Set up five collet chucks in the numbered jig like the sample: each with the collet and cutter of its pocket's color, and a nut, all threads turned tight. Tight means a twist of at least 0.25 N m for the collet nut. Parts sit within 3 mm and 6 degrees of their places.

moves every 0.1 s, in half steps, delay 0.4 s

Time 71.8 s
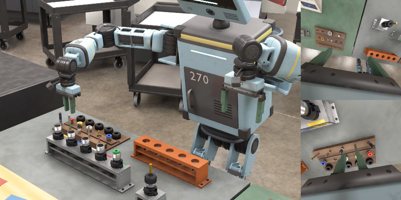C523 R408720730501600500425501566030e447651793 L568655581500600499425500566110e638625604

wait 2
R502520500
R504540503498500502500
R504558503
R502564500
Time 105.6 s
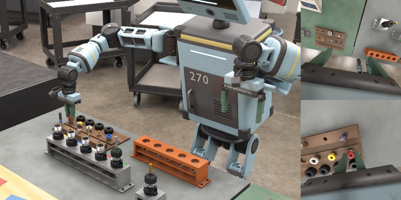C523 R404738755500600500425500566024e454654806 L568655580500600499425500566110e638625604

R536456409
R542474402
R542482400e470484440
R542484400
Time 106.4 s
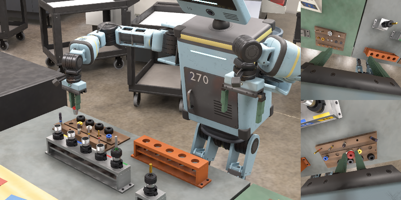C523 R416715726500600500424500566024e449650797 L568655581500600499425500566110e638625603

R542484398e487484410
R542484400e494482410
R542482400e498486406
R542484400e504490405
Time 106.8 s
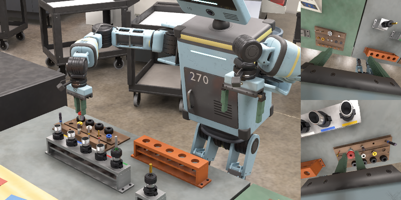C523 R426711705501600500424500566024e444647781 L568655581500600499425500566110e638625603

R542486400
R542482400
R544486400
R542488402
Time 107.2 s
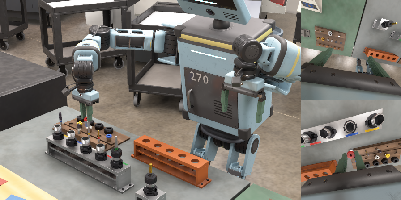C523 R435708683501600500424500566024e442644761 L568655581500600499425500566110e638625604

R539490405500500500500e535494407
R532496422
R521504447
R513508474
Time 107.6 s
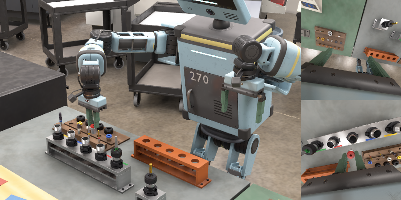C523 R444705661501600500424501565024e446643740 L568655580500600499425500566110e638625604

R504506490
hold
hold
hold
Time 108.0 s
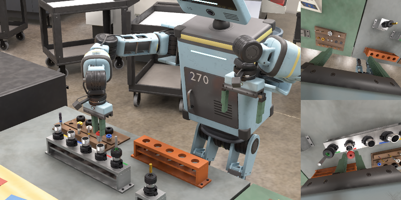C523 R451705647501600501424500566024e452644724 L568655580500600500425500566110e638625603

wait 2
R500512502
R502526500
R502538500
R500540500
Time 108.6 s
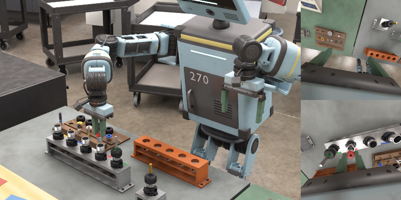C523 R451705646501600500424501566024e453644722 L568655580500600499425500566110e638625604

R500534500
R502524500
R500512500
hold
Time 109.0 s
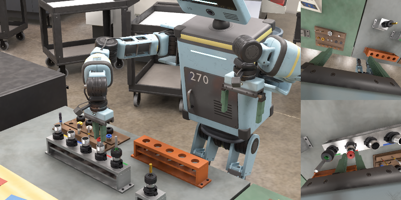C523 R451711646501600501424501566024e453647722 L568655580500600500425500566110e638625603

hold
R500502500500500500512
hold
hold
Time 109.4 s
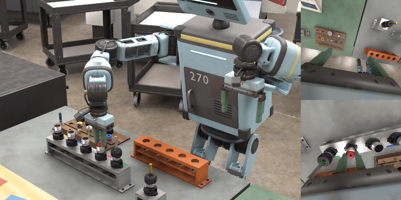C523 R451716646501600500424501566024e453650722 L568655581499600499425500566110e638625604

hold
R505496507
R517494519e491486517
R526494539
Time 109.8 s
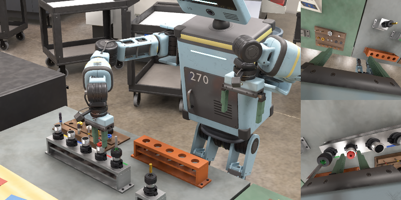C523 R451716646501600500424501566036e453650722 L568655580500600500425500566110e638625603

R530492562
R520496583500500500494
R500502595
R480508600e473494595
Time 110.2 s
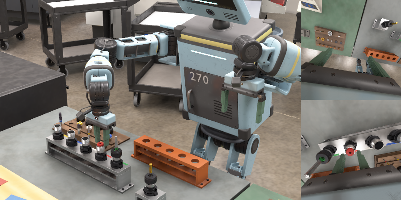C523 R453715649501600500424501565036e452649724 L568655580500600499425500566110e638625604

R470510600
R467510598
R465512597502502500500
R465514593
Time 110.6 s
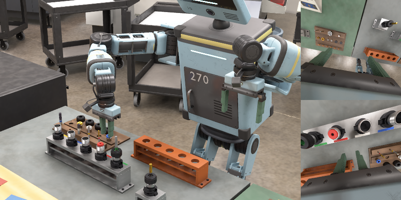C523 R455715667500600500424500566030e446647739 L568655581499600500425500566110e638625604

R469518586500500500500
R475520571
R482520546
R490514523e503498519
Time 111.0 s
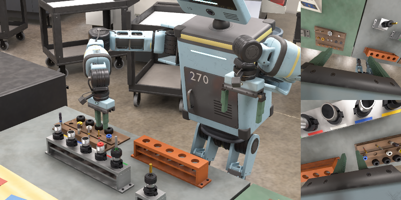C523 R448717688500600500425500566030e442647761 L568655581499600500425500566110e638625604

R497506508
hold
hold
hold
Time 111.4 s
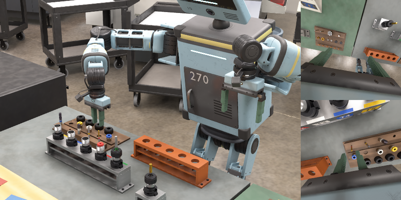C523 R443722701500600500425500566030e443650776 L568655581499600499425500566110e638625604

hold
R502520500
R502540500
R502558502
R502562502
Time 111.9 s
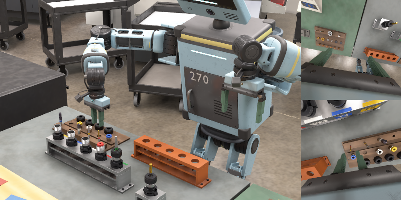C523 R443722702500600500425500566030e443649776 L568655581500600499425500566110e638625604

R500554502
R500536500
R500518498
hold
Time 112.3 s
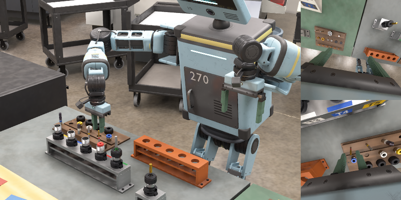C523 R443731702500600500425500566030e443652775 L568655580500600499425500566110e638625604

R500500500
R500500500500500502470
hold
hold
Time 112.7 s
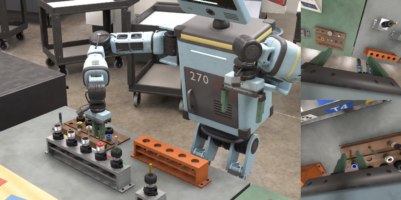C523 R443738702500600500425500566030e443655773 L568655581500600499425500566110e638625604

hold
hold
hold
hold
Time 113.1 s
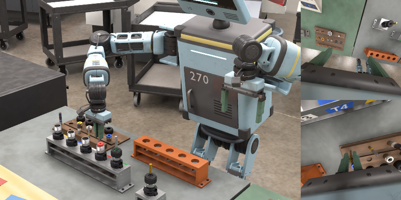C523 R443738702499600500425499566007e443655773 L568655581500600499425500566110e638625604

hold
R500484500
R500466500
R500452500e501478508
R501446494e500474502
R503444472
R505448448500500498500
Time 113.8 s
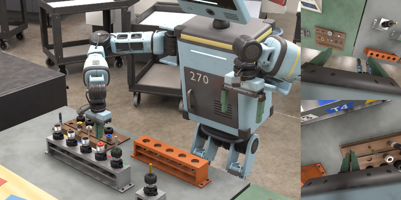C523 R443737702499600500425499566005e443655774 L568655580500600500425500566110e638625604

R509448428
R510448419
R511448413
R511452413
